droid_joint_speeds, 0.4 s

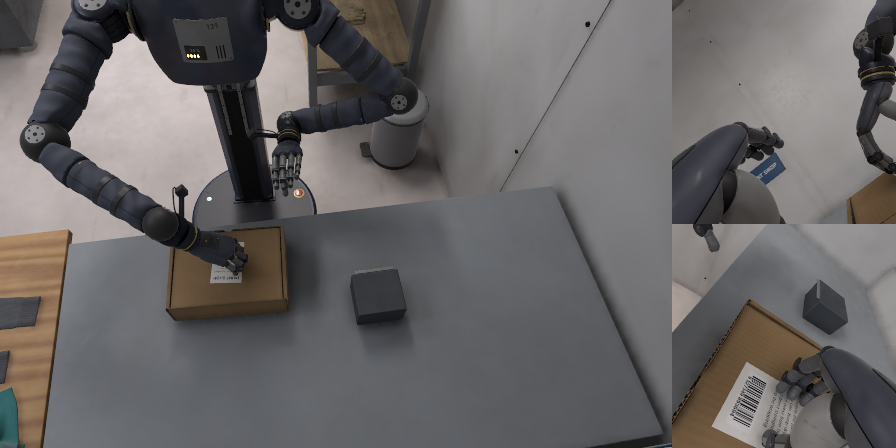R joints 73 23 -91 78 98 -48 -37, 550 8 99, -1 -1 -100, 12 99 -1, 40, tips 15 20 124, 21 74 126, 4 75 126, -13 74 121, -28 76 109. L joints 41 52 -112 130 -76 -96 103, 403 158 175, 91 -2 -42, -42 9 -90, 96, tips 15 12 123, 21 -105 124, 4 -107 125, -12 -107 122, -28 -104 102. Torso joints 798. Base. Camera 1089 205 1196, -49 7 -87, 9 100 3

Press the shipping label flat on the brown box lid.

[0.04, -0.07, 0.02, -0.20, 0.13, -0.06, -0.16, 0.58, 0.000, 0.000, 0.000, 0.000, 0.000, -0.003, 0.000, -0.003, 0.000, 0.000, 0.000, 0.000, 0.000, 0.000, 0.000, 0.00, 0.00, 0.00, -0.01, 0.00, 0.00, 0.00, 0.00, 0.000, 0.000, 0.000, 0.000, 0.000, 0.000, 0.000, 0.000, 0.000, 0.000, 0.000, 0.000, 0.000, 0.000, 0.000, 0.002, 0.000, 0.000, 0.000]
